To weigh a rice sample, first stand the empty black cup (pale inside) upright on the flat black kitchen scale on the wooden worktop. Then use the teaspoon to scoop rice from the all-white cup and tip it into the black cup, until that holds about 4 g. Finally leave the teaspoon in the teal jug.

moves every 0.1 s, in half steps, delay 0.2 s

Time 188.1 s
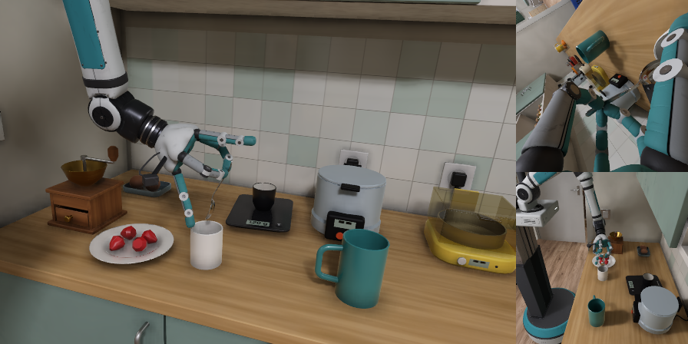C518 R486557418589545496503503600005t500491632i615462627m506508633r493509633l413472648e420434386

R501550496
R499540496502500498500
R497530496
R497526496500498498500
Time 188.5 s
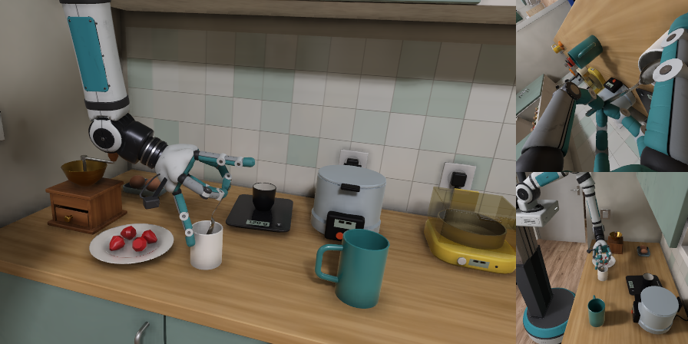C518 R486567418589545497502501600005t500491632i615462627m506508633r493509633l413472648e421443391

R499526496500498498500
R501528496
R502526500501500504500
R502524500500502510500
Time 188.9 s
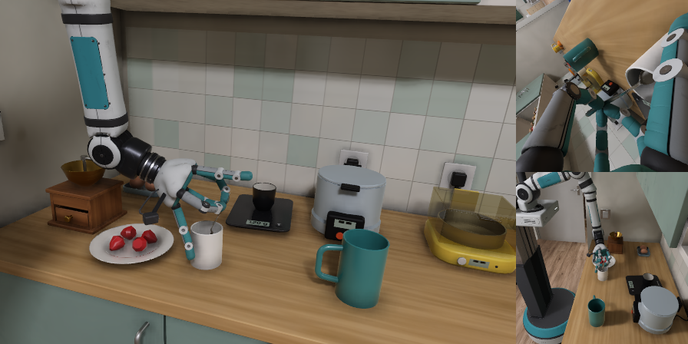C518 R486573418590543498501501600005t500491632i615462627m506508633r493509633l413472648e421449394

R502518500499502518500
R504512499499502529500
R504508501499500537500
R506508501499502539500
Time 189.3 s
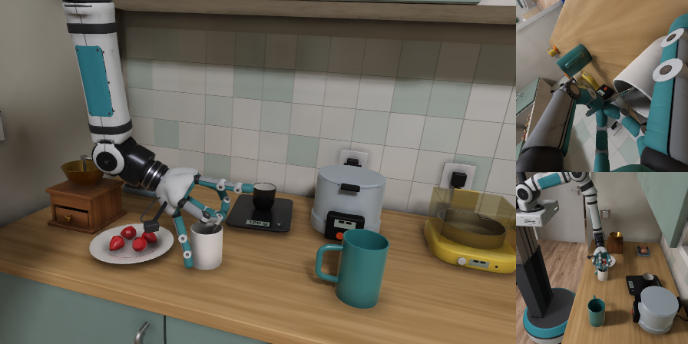C518 R486579418586552497502502600005t500491632i615462627m506508632r493509633l413472648e424447392

R510504500499504539500
R514500499499504537500
R518498497499508537500
R519498492501512536500
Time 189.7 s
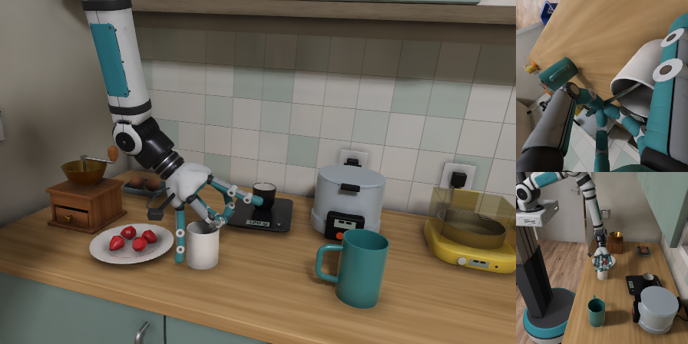C518 R487581418568573495504504600005t500491632i615462627m506508633r493509633l413472648e430440386

R521496492502514534500
R519498490502514534500
R519500490504512532500
R516502489506512531500
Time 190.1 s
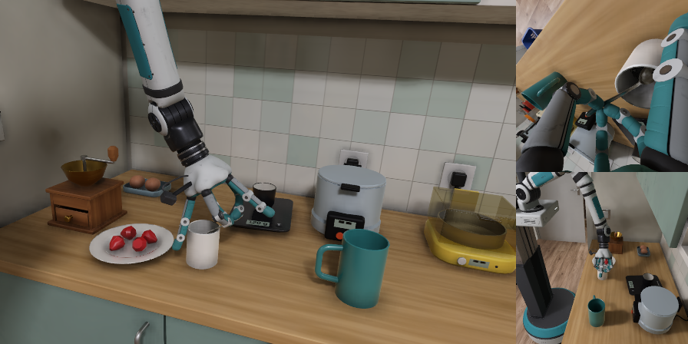C518 R490581417546588490512505599005t500491632i615462627m506508633r493509633l413472648e437436380

R514506487506514531500
R514508487506514531500
R512508488508514533500
R512510486508512533500
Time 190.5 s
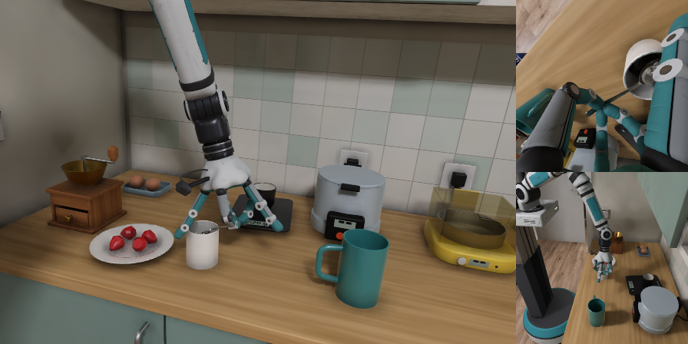C518 R493583415523597490520505598005t500491632i615462627m506508633r493509633l413472648e445438375

R510512486508512535500
R508512488510510535500
R506512491512508534500
R506510491512508534500
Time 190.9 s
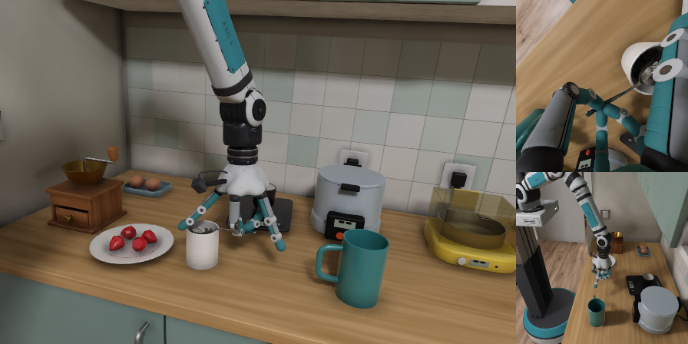C518 R495585413498600495528505596005t500491632i615462627m506508633r493509633l413472648e454442371

R504510491513508536500
R503510493515506536500
R501508494514502532500
R501506496511500526500
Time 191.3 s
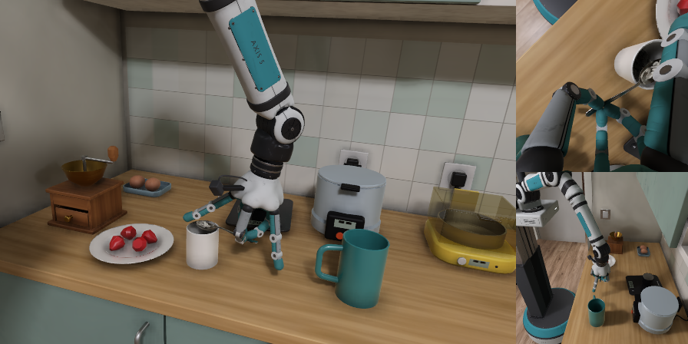C518 R496588412472596505533505594005t500491632i615462627m506508633r493509633l413472648e463451366

R500502498508500519500
R498500498
hold
hold
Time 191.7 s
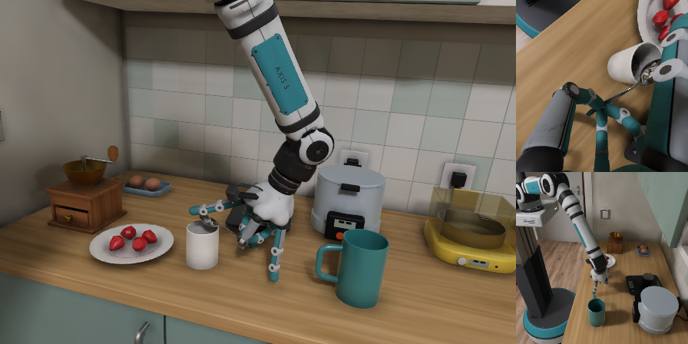C518 R496589412456589512532503595005t500491632i615462627m506508633r493509633l413472648e467458364

hold
R498498498
R496498499
R494498499
